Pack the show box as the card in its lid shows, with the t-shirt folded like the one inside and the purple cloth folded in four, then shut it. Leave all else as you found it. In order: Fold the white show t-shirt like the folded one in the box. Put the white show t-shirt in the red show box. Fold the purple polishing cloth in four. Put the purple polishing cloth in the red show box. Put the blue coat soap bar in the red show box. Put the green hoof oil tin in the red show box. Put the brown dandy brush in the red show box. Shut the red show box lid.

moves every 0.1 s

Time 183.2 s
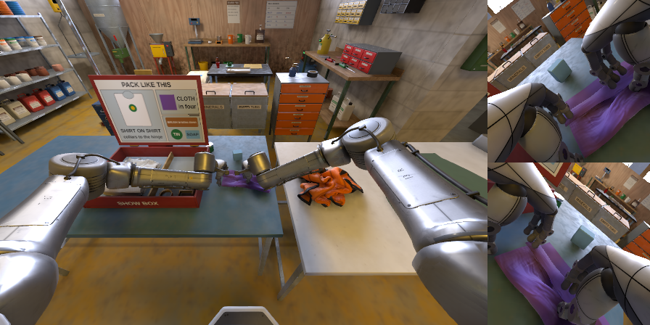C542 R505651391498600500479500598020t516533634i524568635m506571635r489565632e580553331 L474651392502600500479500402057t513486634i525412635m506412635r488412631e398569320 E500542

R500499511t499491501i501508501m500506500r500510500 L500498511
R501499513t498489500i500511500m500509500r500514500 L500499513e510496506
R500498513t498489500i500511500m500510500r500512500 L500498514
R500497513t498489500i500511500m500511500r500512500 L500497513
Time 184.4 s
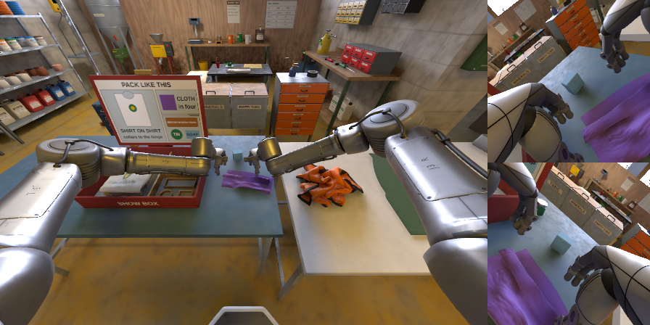C542 R515636396498600501479499598058t513514634i525588635m506588635r489588632e589541329 L473636396502600500479501402058t513486634i525412635m506412635r488412631e396559321 E500542

R515483470 L498483471e487490494
R508490478 L499491478e492495496
R504497488 L500497488
hold
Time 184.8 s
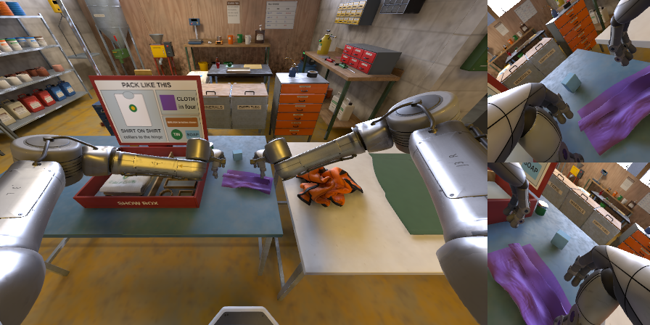C542 R519631387498600500479499598058t513514634i525588635m506588635r489588632e596537327 L472631388502600501479501402058t513486634i525412635m506412635r488412631e391556319 E500542

R500499499
hold
R500499498 L500499498
hold
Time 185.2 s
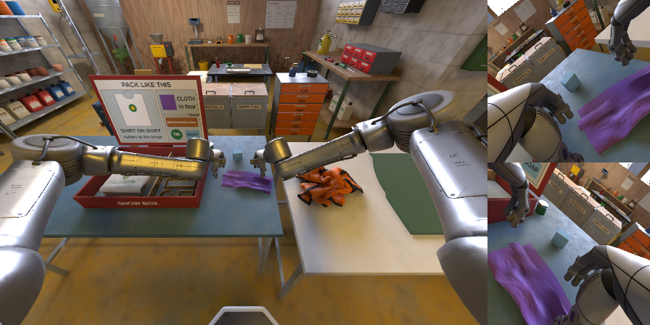C542 R520631386498600500479500598058t513514634i525588635m506588635r489588632e596536327 L472631387502600500479500402058t513486634i525412635m506412635r488412631e391555319 E500542

R502501499500502500500t501505500i500496500m500496500r500496500 L501501500t501497500i500503500m500504500r500504500
R504503501500504500500t501508500i500493500m500493500r500493500 L503504503t501493500i500507500m500507500r500507500
R505507502500507500500t502511500i500490500m500490500r500490500 L505507507t502490500i500510500m500510500r500510500
R507510502500509499500t501504500i500495500m500495500r500494500 L505509510t501495500i500505500m500505500r500505500
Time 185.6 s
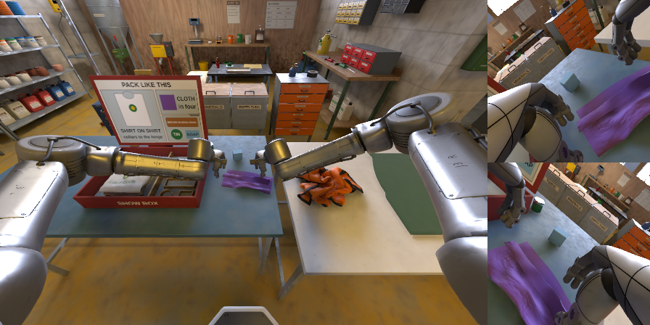C542 R521633387498600500485500599043t514521634i525581635m506581636r489581632e596538327 L473633389502600500479500402045t514480634i525419635m506419635r488418632e393557320 E500542

R509511502500510499500t501504500i500495500m500495500r500495500 L506511511500499501500t501497500i500505500m500505500r500505500
R509511503500511499500t500503499m500499499e494510503 L507511511t500497500i500504500m500503500r500503500
R509511503500511500500t501515496i499492498m500495498e493509503 L507511510i500502500m500501500
R508512503500511500500t500501500i500499500m500499500 L506511510t501485497i500508498m500505499
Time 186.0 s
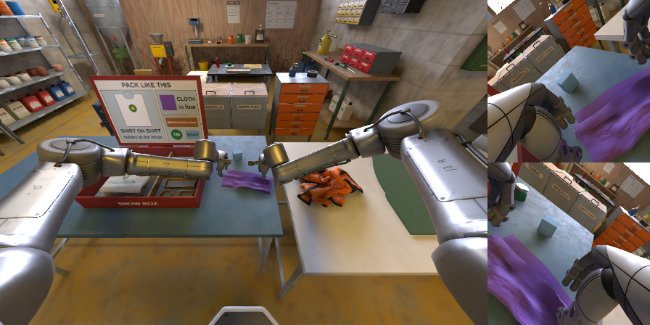C542 R524638388499600500498500600034t515526634i525576635m506577635r489577632e594542327 L475638393501600499480499402036t514476634i525424635m506424635r488423631e398560322 E500542

R509511503501511499500t500507499i500496499m500497500 L507511511t500499500i500501500m500501500
R509511503501511499500t499494502i501502501m500501501 L507510511501499501500
R507510502500509499500 L506509510
R506508501500507500500 L505507507
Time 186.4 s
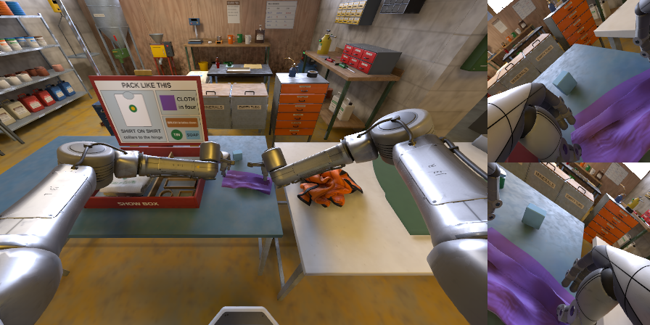C542 R528644390500600500515500599030t515528634i525574635m506575635r489576632e593547328 L478644398500600500481499402032t515474634i525426635m506425635r488424631e404564324 E500542

R504507501500505500500 L503508504i500499500
R502511500t500499500 L501511501
R500514499 L500513499
R500513499e493509502 L500512499
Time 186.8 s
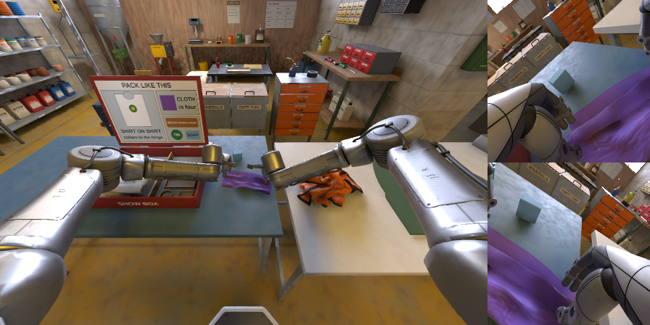C542 R529648391499600500520501598032t515526634i525575635m506576635r489576632e592551328 L479648400500600500481500402033t514474634i525425635m506425635r488424631e406568324 E500542

R500509499e494507502 L500509499
R500506499 L500507499e505504501
R500504499 L500504499
R500501499
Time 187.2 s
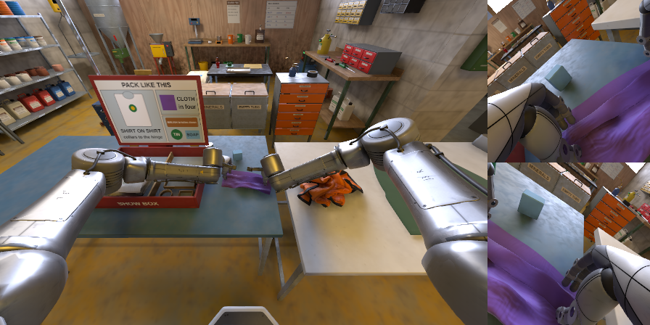C542 R529652391500600500519500598033t515526634i525575635m506576635r489576632e590552328 L479651400500600500481500402033t514474634i525425635m506425635r488424631e407569324 E500542

hold
hold
hold
R500499499502500499500t501504500i500497500m500497500r500496500 L500500498501500500500t501496500i500503500m500504500r500504500
R500499498503500499500t501505500i500495500m500495500r500494500 L500501498502500500500t501495500i500505500m500505500r500505500
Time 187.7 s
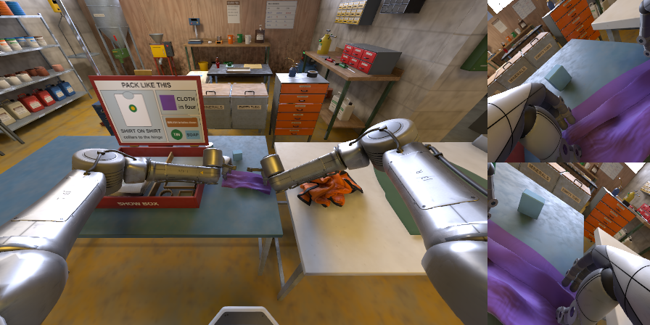C542 R529652391500600501519499598031t515527634i525574635m506575635r489575632e590553328 L479652400500600500481500402032t515474634i525425635m506426635r488425632e407570324 E500542

R500500497t501505500r500494500 Lt501495500i500505500m500505500r500505500
R500500497t501504500i500495500m500495500r500494500 L499499497t501496500i500505500m500505500r500505500
R500499497t501504500i500495500m500495500r500494500 Lt501496500i500505500m500505500r500505500
R499499497t501504500i500495500m500495500r500494500 L500499496t501496500i500505500m500505500r500506500
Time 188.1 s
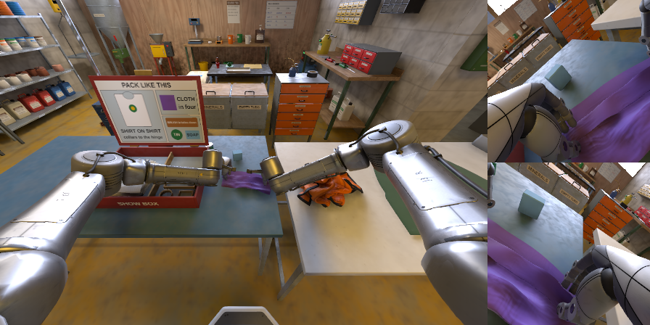C542 R529652390500600502519498598019t516533634i525568635m506568635r489567632e591554328 L479652399500600502481502402019t516468634i525432636m506432636r488432632e406571323 E500542

R499499497t501504500i500495500m500495500r500494499 L500499497t501496500i500505500m500506500r500506500
R500499497t501504500i500495500m500495500r500494499 L499499497t501496500i500505500m500506500r500506500
R500499497t501504500i500495500m500495500r500494500 L499499497t501496500i500505500m500506500r500506500
R500499496t501504500i499494500m500495500 L500499496t501496500i500506500m500506499r500506500
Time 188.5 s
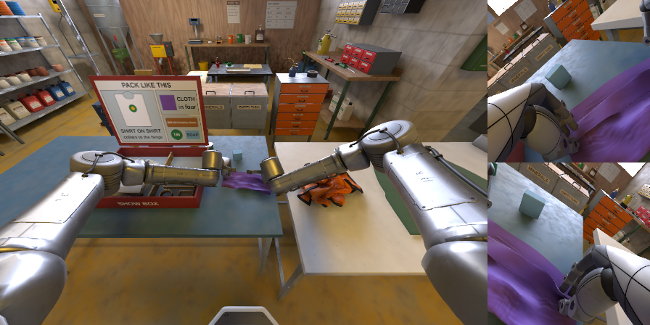C542 R529652389500600502519498598009t516537634i525563636m506563635r489560631e591554328 L479652398500600502481502402010t516464634i525437636m506438636r488438632e405571323 E500542

R499499496t501504500i499494500m500495500r500495500 L500499496t501495500i500506500m500506499r500506500
R500499497t501504500i500494500m500495500r500494500 L499499496t501495500i500506500m500506500r500506500
R500499497t501505500i500493499m500495500 L499499497t501495500i500507499m500505500r500506500
R500499497t501506500i500493498m500494499r500496500 L499500497t501494499m500506499
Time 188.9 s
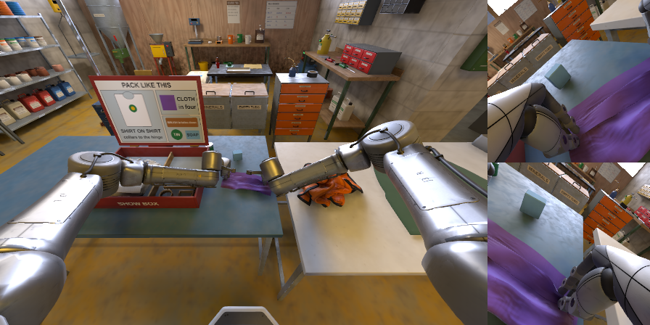C542 R528652388500600502519498598002t517540635i526558637m506558636r489554632e591554328 L479652397500600502480502402001t517460635i525444636m507443637r488446632e404571323 E500542

Rt500502499i499494498m500493499 Lt501493500i500504499
R500500498t502518494i497489496m500493497 Lt501495499i500501500m500503498
Rt504533486i494482492m499489494 L500500499t502481493i498508496m499508496
Rt506544478i493476488m499487492 Lt504467485i495517492m499513494
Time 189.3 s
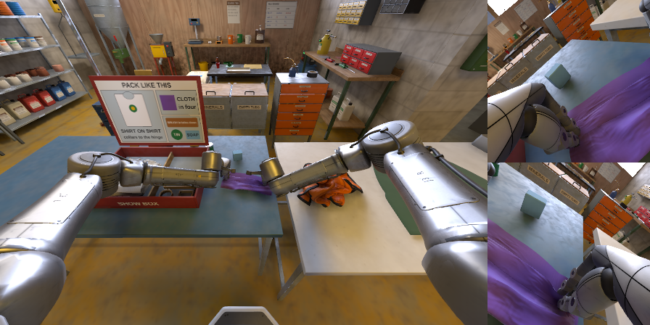C542 R528652388500600502519498598000t517540635i526553635m507556637r489551632e591554328 L479652397500600502481502402000t517458635i525448635m507444637r488449632e404571323 E500542

Rt506543478i492478489 Lt506458478i493521489m498517492
Rt506542478m497484491 Lt505461479
Rt506542478 Lt505462479
Rt506542478 Lt505462479
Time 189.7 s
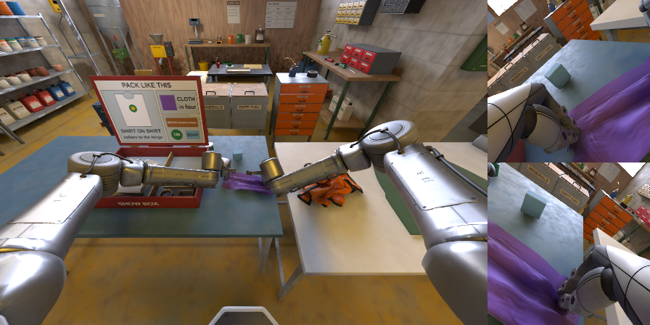C542 R528652388500600502519498598000t517542635i526552635m505553635r489551632e591554328 L479652397500600502481502402000t518454634i526448635m508446637r488449632e404571323 E500542

Rt506541478i493478488 Lt505463479
Rt506541478m501489494 Lt505463479
Rt506541478 Lt505463479
R501497499t506541478 L500496499t505463480
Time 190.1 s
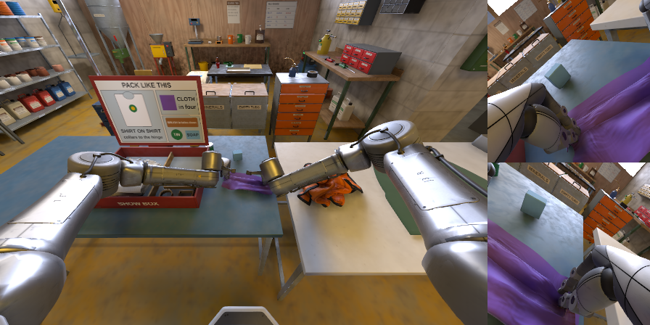C542 R528652388500600502519498598000t517543635i526554636m506553635r489551632e591554328 L479652397500600502481502402000t518454634i526448635m508446637r488449632e404571323 E500542

R500493499t505540478 L500492499t505463480
R500488499t505540479 L500488498t505463480
R500485497t505540479 L500485497t505463479
R499483495t505540479e500487501 L500483495t505463479
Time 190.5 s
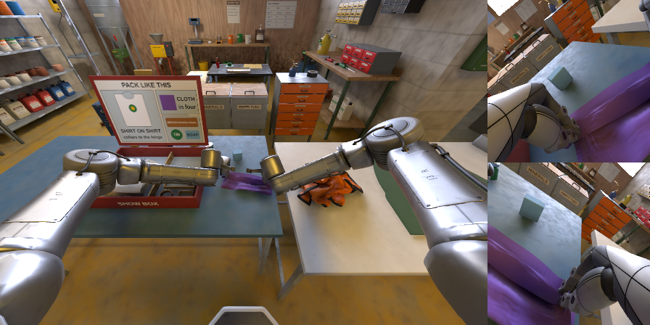C542 R528648387500600502519498598000t517543635i526554636m507553635r489551632e593551328 L478648396500600502481502402000t518453634i526448635m508446637r488449632e403568323 E500542

R499482493t505540479 L499482493t505463479
R498482492t505540479 L498482491t505463479e494488500
R498483490t505540479 L499483490t505463479e495489500
R498486491t505540479 L499486491t505463479e496491500
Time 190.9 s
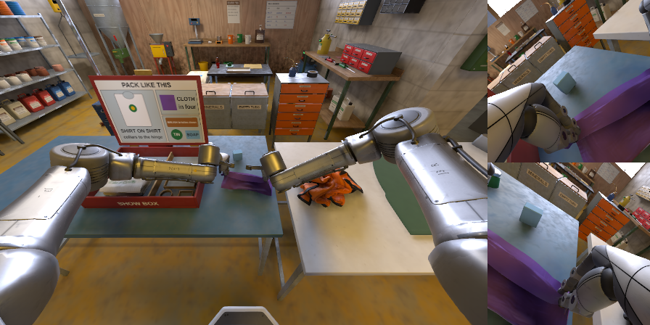C542 R528641384500600502519498598000t517543635i526554636m507553635r489551632e594545328 L478641393500600502481502402000t518453634i526448635m508446637r488449632e400564322 E500542

R499490492t505540479 L499490492t505463479e496494499
R499494494t505540479 L499494494t505463479e499498500
Rt505540479 Lt505463479e500499500
Rt505540479 Lt505463479
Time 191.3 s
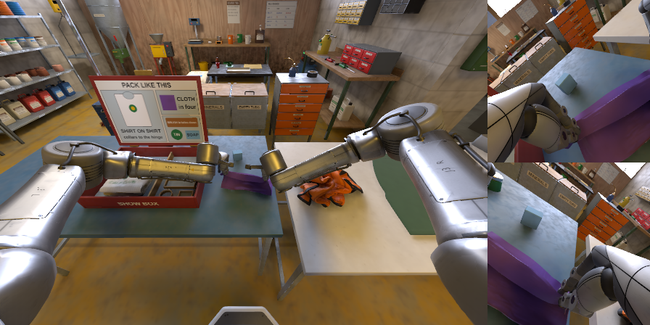C542 R527638382500600502519498598000t517543635i526554636m507553635r489551632e595543327 L478638391500600502481502402000t518453634i526448635m508446637r488449632e398562322 E500542

Rt505540479 Lt505463479
Rt505540479 Lt505463479
Rt505540479 Lt505463479
Rt505540479 Lt505463479
R501496499t505540479 L500496499t505463479
R500489499500499500500t505540479 L500489498500499500500t505463479
R500480499500498500500t505540479 L500480496500498500500t505463479
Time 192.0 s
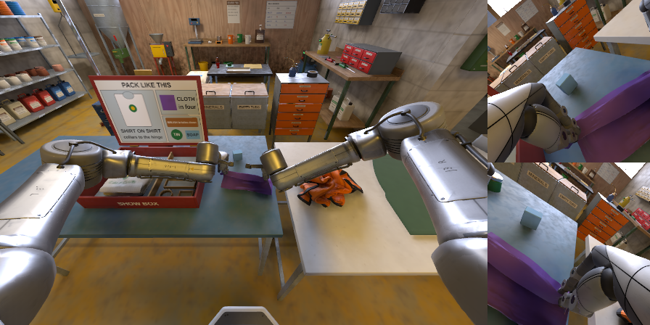C542 R527637382500600502519498598000t517543635i526554636m507553635r489551632e595542327 L477637391500600502481502402000t518453634i526448635m508446637r488449632e398561322 E500542

R500472499500498500500t505540479 L500472495500498500500t505463479
R500469499500498500500t505540479e503478497 L499467496500497500500t505463479e497480501
R499468500500497500500t505540479e502476497 L499467497500497500500t505463479e498478502
R499467501499497500500t505540478e502477496 L499466497500497500500t505463479e499478501
